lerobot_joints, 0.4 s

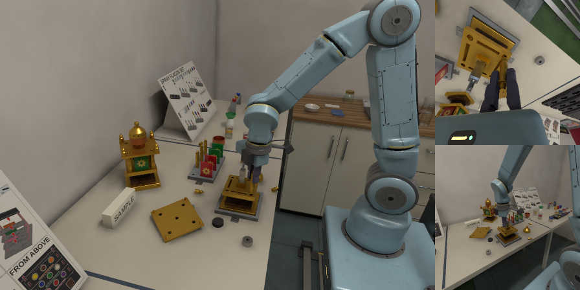R joints 13 11 21 129 -19 46 -43, 410 35 135, 1 -1 -100, -70 71 -1, 12. Torso joints 508. Base. Camera 347 725 590, 22 -86 -46, -96 -26 3
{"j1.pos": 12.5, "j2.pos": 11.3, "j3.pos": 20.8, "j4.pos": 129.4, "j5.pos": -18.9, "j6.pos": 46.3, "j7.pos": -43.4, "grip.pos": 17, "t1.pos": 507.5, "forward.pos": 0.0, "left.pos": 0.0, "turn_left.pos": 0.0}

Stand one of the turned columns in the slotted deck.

{"j1.pos": 12.2, "j2.pos": 12.0, "j3.pos": 20.7, "j4.pos": 129.5, "j5.pos": -19.2, "j6.pos": 45.5, "j7.pos": -42.7, "grip.pos": 0, "t1.pos": 507.5, "forward.pos": 0.0, "left.pos": 0.2, "turn_left.pos": 0.0}
